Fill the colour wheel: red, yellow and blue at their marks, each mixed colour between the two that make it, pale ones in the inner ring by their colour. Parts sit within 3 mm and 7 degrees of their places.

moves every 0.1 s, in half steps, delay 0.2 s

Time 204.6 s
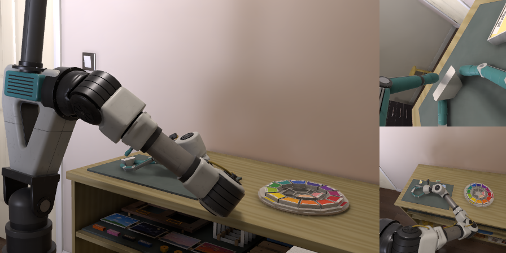C511 R448614673425532557526595481045t500485699i531518700m468518700e519599544

hold
R500496497
R504496493
R512494489497502500500
R516490485493502498500
R516484485479506501500
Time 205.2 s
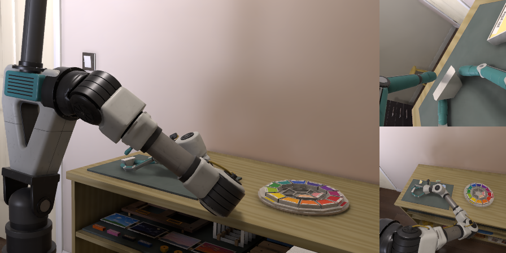C511 R449614673425532557526595481047t500482700i531518700m469518700e520599544

R514476486463512502500
R509470492442524506500
R502466496425532505500
R497464500415542504500
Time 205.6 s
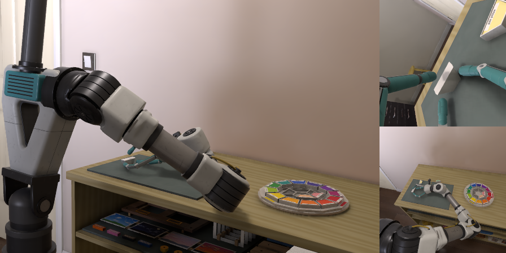C511 R452613670426538556525592471047t500482700i531518700m469518700e523594543

R494466503411550502500
R494472503412558501500
R493478504414564499500
R493484504418570495500
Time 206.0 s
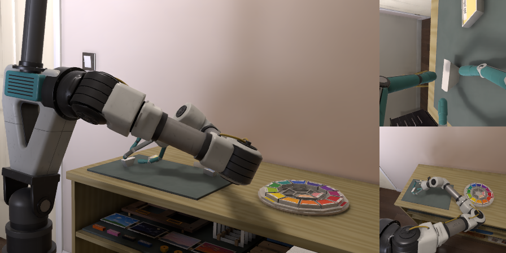C511 R453608669438562548509566425047t500482700i531518700m469518700e532574556

R491488505421574493500
R490490507427578487500
R490492507430580484500
R490492507437584480500e466422615
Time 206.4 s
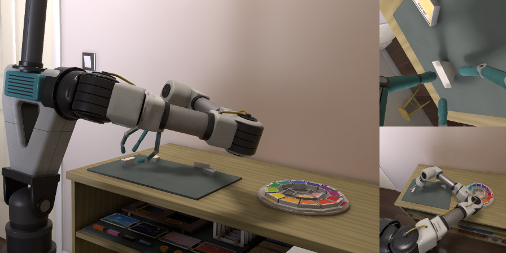C511 R453607669453581536481531407047t500482700i531518700m469518700e533564569

R489494505443586477500e458426612
R489496505448588472500
R489500505455586471500
R491502505465574472500
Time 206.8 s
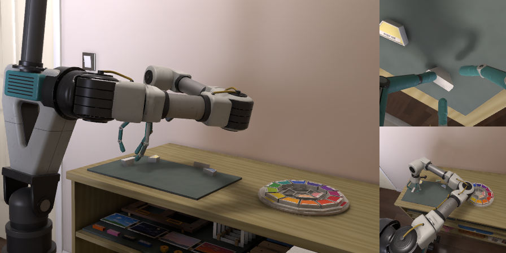C511 R453608669475595519440500420047t500482700i531518700m469518700e528551589

R493502504475558477500
R496502501485538484500
R496502498493520490500
R496502498497508494500
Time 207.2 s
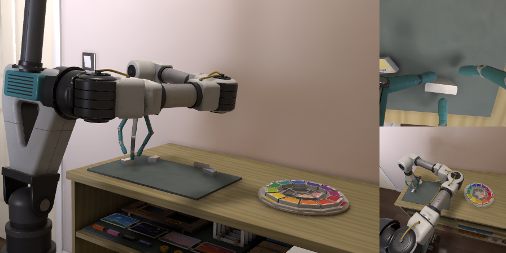C511 R454608669495600503412498453047t500482700i531518700m469518700e519543604

hold
R497498500
hold
hold
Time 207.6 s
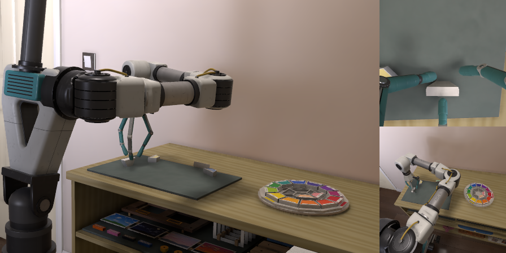C511 R454609669500600500408500462047t500482700i531518700m469518700e517542607

hold
Rt500496500i494496500m493504500
hold
Ri494497500m493504500
Ri494497500m495503500
Ri494497500
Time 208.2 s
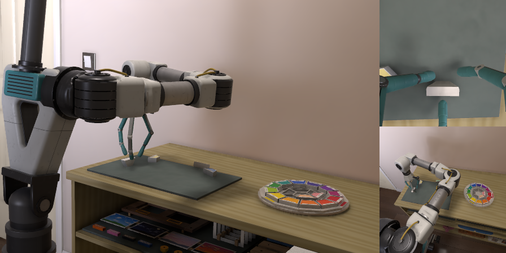C511 R454609669500600500408500461049t500479700i527515700m464521700e517542607

hold
hold
hold
hold
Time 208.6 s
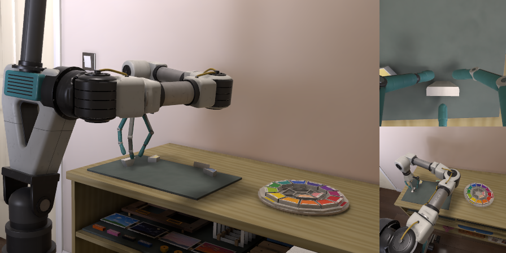C511 R454609669500600500408500461048t500478700i520511700m459524700e517542607

R497508500500502500500
R499518499
R499526499
R500528497
R503522494
R506514492
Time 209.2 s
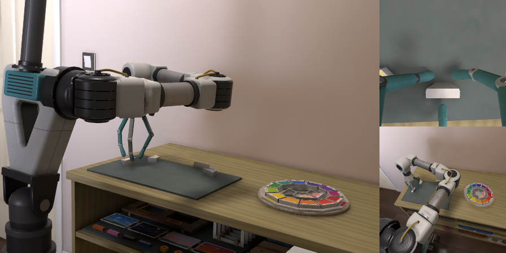C511 R454612669500600500407500462048t500478700i519511700m459524700e517544607

R509502492
R510494490
R510490490
R510490490
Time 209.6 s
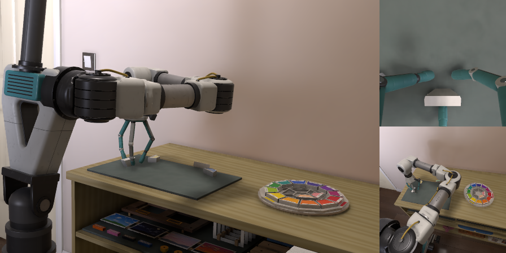C511 R455614668500600500407500462048t500478700i519511700m459524700e518545605

R512492489
R513492488
R513494488
R510494488
